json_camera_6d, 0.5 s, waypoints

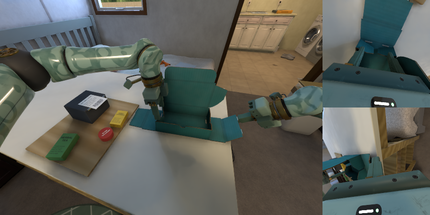R 299 51 482, -56 32 76, 75 59 31, 0. L -7 10 477, 16 75 64, 20 -66 73, 66. Base. Head 14 42. Camera 390, -2 -74 -67
{"right": {"position": [0.299, 0.051, 0.482], "rotation": [0.349, -0.742, 0.573, 0.748, 0.589, 0.307], "gripper": 0.000}, "left": {"position": [-0.007, 0.010, 0.477], "rotation": [-0.966, -0.013, 0.259, 0.204, -0.656, 0.727], "gripper": 0.066}, "base": [0.000, 0.000, 0.000], "head": [0.250, 0.732]}

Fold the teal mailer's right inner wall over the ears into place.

{"right": {"position": [0.259, 0.018, 0.461], "rotation": [0.388, -0.800, 0.458, 0.819, 0.527, 0.228], "gripper": 0.046}, "left": {"position": [-0.007, 0.019, 0.485], "rotation": [-0.966, -0.017, 0.258, 0.207, -0.648, 0.733], "gripper": 0.065}, "base": [0.000, 0.000, 0.000], "head": [0.250, 0.732]}
